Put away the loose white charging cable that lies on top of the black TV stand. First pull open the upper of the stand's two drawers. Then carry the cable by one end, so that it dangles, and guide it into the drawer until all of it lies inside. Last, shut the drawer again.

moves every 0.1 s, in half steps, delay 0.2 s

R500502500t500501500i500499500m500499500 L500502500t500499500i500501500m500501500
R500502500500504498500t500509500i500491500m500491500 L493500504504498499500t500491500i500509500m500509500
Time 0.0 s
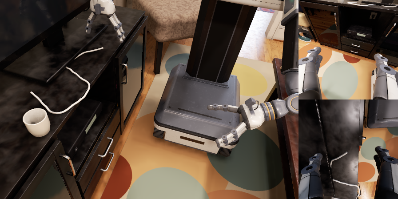C545 R458614461500600500596500471126t500425646i512574647m488574647e480548473 L562643374410544500499499600126t500575645i512426647m488426647e619602394

R498504498497510497500t500512500i500488500m500488500 L481498506508496498500t500488500i500512500m500512500
R496506499495518497500t500511500i500489500m500489500 L461496510516492497500t500489500i500511500m500511500
R493508497495522495500t500508499i500490499m500490499 L444494514524488497500t500491500i500511500m500511500
R493508495494526493500t500507500i500489500m500489500 L432492518528484496500t500493500i500511500m500511500
R493508495492526493500t500506500i500489500m500489500 L426490520532484495500t500494500i500511500m500511500
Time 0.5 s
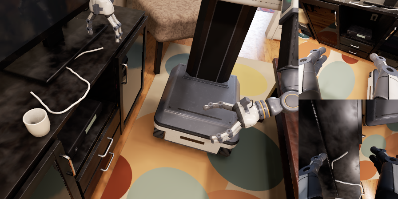C545 R457615461502600498592497461105t500438646i512560647m488560647e478549473 L555642376411546500494488599105t500562646i512440647m488440647e613601395

R493508497492526493500t500506500i500488500m500488500 L423490521531484493500t500494500i500511500m500511500
R493506497492526493500t500507500i500489500m500489500 L421492521533482493500t500494500i500511500m500511500
R493506495494526493500t500508500i500489500m500489500 L423492523534482495500t500493500i500511500m500511500
R493508495494526493500t500508500i500488500m500488500 L423490521532482495500t500492500i500512500m500512500
R493508495494526493500t500508500i500488500m500488500 L423490521532482495500t500491500i500512500m500512500
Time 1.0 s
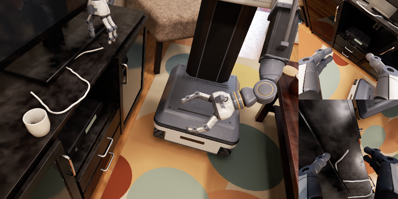C545 R455617459507599490580488441078t500448646i512543647m488543647e473551475 L535640381414550501478461590079t500552646i512456647m488456647e595596400

R493508497493526495500t500509500i500488500m500488500 L423490521532482495500t500491500i500512500m500512500
R493508495493526495500t500509500i500488500m500488500 L423492521534484495500t500491500i500512500m500512500
R493508495494526493500t500510500i500489500m500489500 L423490521534484495500t500491500i500512500m500512500
R493508495494526493500t500512500i500494500m500494500 L423490521532482495500t500489500i500506500m500506500
R493508497492524493500t500512500i500496500m500496500 L423490521532482495500t500488500i500505500m500505500
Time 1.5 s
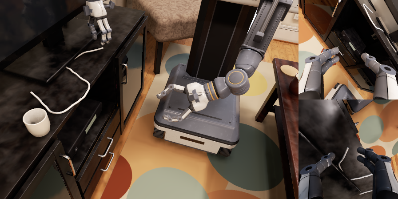C545 R453619458510598483564481425048t500461646i512526647m488526647e470553477 L514637386416554503463439570049t500539646i512473647m488473647e577592402

R495508497492524493500t500512500 L423492521534484495500t500487500
R495506497494526493500t500504499i500495499m500495499 L422492519534484495500t500496499i500505499m500505499
R495506495494526493500t500511496i500490497m500490497 L422490519531482493500t500489496i500510497m500510497
R493506495495526495500t500504499i500498499m500498499 L423490521531482493500t500496499i500502499m500502499
R495506497495522495500t500502501i500503501m500503501 L426490520532484495500t500498501i500497501m500497501
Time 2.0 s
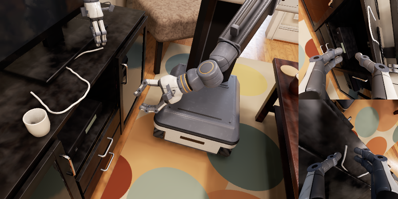C545 R452620457511596475544473414027t500475645i512519646m488519646e468555480 L494634391418557507451425544027t500526645i512481646m488481646e558589404

R498506498495516497500t500498502 L432492518530486496500t500501502
R498504498498510498500 L446494516524488497500t500501501i500496501m500496501
R500502500 L463496510516490499500
R502502502500500500500 L481498506510494498500
R502502502 L492500502504498499500
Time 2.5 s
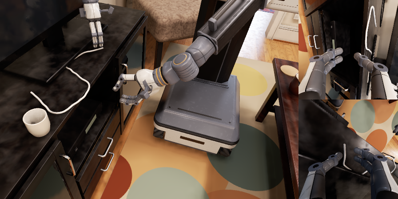C545 R450621456510595471532469410028t500477646i512522647m488522647e467556481 L478632396420559510444420519028t500523646i512478647m488478647e544587405

hold
hold
L502500502
hold
hold
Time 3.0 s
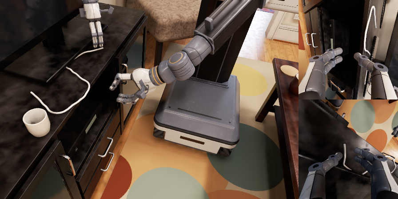C545 R450621456510595471532469410028t500477646i512522647m488522647e467556481 L477632396420559511443420518028t500523646i512478647m488478647e543587405

L502502502
L504502501
hold
L502500500
hold
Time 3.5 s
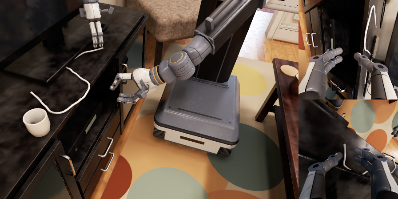C545 R450621456510595471532469410028t500477646i512522647m488522647e467556481 L478632396420559511443420518028t500523646i512478647m488478647e543587405

hold
R502500502 L500502500
L502506500
Re502494502 L502508502e500502502
R502500500 L502512502
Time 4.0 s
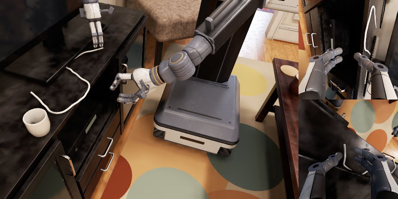C545 R451621456510595471532469410028t500477646i512522647m488522647e467556481 L478633396420559511443420518028t500523646i512478647m488478647e543587405

Re502496502 L500514500e500508502
Re500494502 L500516500e500508500
Re500498502 L502520500e500512502
Re500498502 L502522502e502514502
Re500500502 L502526502e502516500
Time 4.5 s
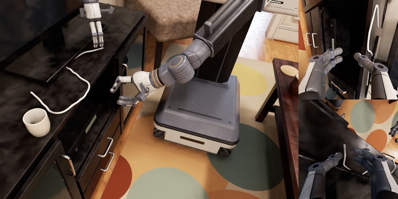C545 R451621456510595471532469410028t500477646i512522647m488522647e468557481 L478636396420559511443420518028t500523646i512478647m488478647e543591405

Re500500502 L500528500e500520500
Re500500502 L500530500e500522500
Re500500502 L500532500e500526502
Re500500502 L502536502e502528502
Re500500502 L502536500e500528500
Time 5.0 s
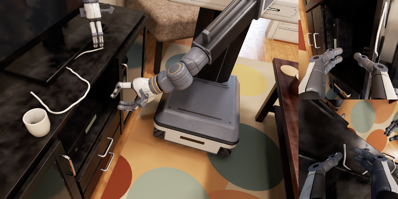C545 R451621456510595471532469410028t500477646i512522647m488522647e468559482 L478644396420559511443420518028t500523646i512478647m488478647e543598405

Re500502502 L502538500e502532502
Re500502502 L500542500e500534500
Re500500502 L500542502e500534502
Re500502502 L502544502e500536502
Re500504502 L502546500e500538502
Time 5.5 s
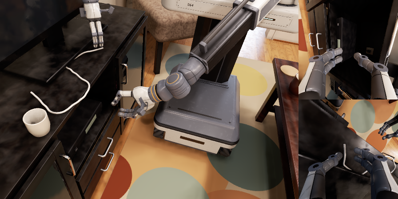C545 R451621456510595471532469410028t500477646i512522647m488522647e468561482 L478655396420559511443420518028t500523646i512478647m488478647e543608405

Re500504502 L502548500e500540500
Re500504500 L500548500e500540500
Re498504500 L500548502e500540502
Re498504500 L500546502e500538502
Re498504500 L502544500e502536500
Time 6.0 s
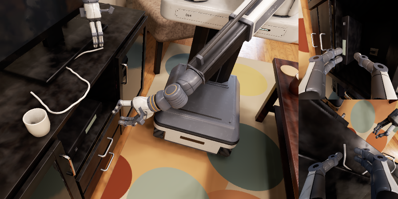C545 R451621456510595471532469410028t500477646i512522647m488522647e469563482 L478666396420559511443420518028t500523646i512478647m488478647e543620405

Re498504500 L502544500e502536500
Re498504500 L502542500e500534500
Re498504500 L500544502e500536502
Re498504500 L500546500e500538500
Re498504500 L500544500e500536500
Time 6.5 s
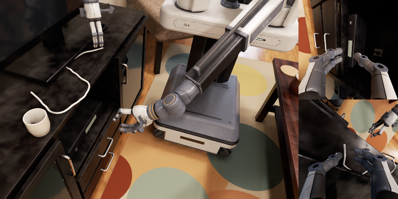C545 R451621456510595471532469410028t500477646i512522647m488522647e469566482 L478677396420559511443420518028t500523646i512478647m488478647e543631405

Re496504501 L502546500e502538500
R500502500e496504501 L502542500e502536502
Re496504501 L502542500e500534502
Re496504501 L500544500e500536502
Re498502500 L500538502e500530502
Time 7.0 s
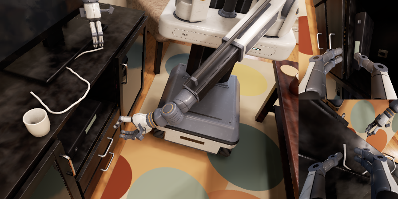C545 R451621456510595471532469410028t500477646i512522647m488522647e468568482 L478688396420559511443420518028t500523646i512478647m488478647e543643405

Re498502500 L500538502e500532502
Re496504501 L500542500e500534500
Re496504501 L500544500e500536500
Re496504501 L502540500e502534502
Re496504499 L502540500e502534502
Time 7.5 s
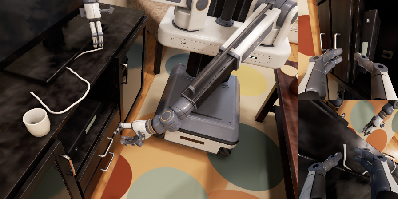C545 R451621456510595471532469410028t500477646i512522647m488522647e468570481 L478698396420559511443420518028t500523646i512478647m488478647e543653405

Re496504499 L500538500e502532502
Re496502499 L500534500e500528502
Re496502501 L500532502e500524502
Re496502501 L502530500e502522502
R502504502e498500500 L500528500e502522500
